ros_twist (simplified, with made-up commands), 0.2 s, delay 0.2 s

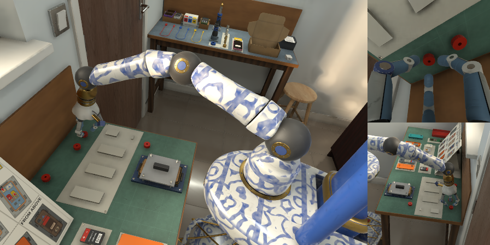R 735 -5 46, 19 1 -98, 75 65 15, 36, tips 0 -26 147, 23 13 146, -22 13 146. Base. Camera 213 526 737, 18 -72 -66, -93 -35 13

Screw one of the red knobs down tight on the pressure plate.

twist: {linear: {x: 0.000, y: 0.001, z: -0.002}, angular: {x: 0.00, y: 0.00, z: 0.00}}
gripper: {position: 0.037}
thumb: {thumb_x: 0.000, thumb_y: 0.000, thumb_z: 0.000}
index: {index_x: 0.000, index_y: 0.000, index_z: 0.000}
middle: {middle_x: 0.000, middle_y: 0.000, middle_z: 0.000}
cmd_vel: {linear: {x: 0.000, y: 0.000}, angular: {z: 0.00}}
